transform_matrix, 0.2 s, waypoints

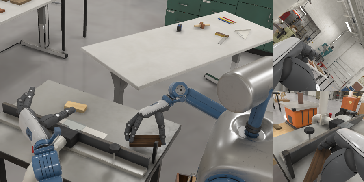R 461 -355 976, -14 52 -84, 90 42 11, 136, tips 22 -10 177, 30 140 179, 4 155 177, -19 154 170, -40 144 147. L 744 -10 1299, 5 -100 4, -97 -6 -22, 136, tips 21 15 175, 30 -148 177, 6 -149 178, -18 -150 173, -40 -147 146. Camera 116 974 2075, 26 -81 -52, -93 -35 9
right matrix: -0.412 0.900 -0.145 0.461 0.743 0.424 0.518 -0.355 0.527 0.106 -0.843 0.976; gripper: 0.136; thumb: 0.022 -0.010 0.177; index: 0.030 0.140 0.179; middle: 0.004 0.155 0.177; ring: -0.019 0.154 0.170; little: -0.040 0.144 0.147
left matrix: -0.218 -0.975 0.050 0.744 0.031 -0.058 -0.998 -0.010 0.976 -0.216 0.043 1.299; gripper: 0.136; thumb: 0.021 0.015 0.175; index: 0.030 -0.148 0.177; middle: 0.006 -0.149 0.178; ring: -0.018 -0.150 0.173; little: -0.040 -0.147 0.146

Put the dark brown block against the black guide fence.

right matrix: -0.412 0.900 -0.144 0.463 0.742 0.423 0.520 -0.354 0.529 0.108 -0.842 0.980; gripper: 0.122; thumb: 0.019 0.014 0.181; index: 0.029 0.138 0.179; middle: 0.006 0.139 0.179; ring: -0.017 0.145 0.173; little: -0.040 0.145 0.147
left matrix: -0.219 -0.974 0.050 0.744 0.032 -0.058 -0.998 -0.010 0.975 -0.217 0.044 1.299
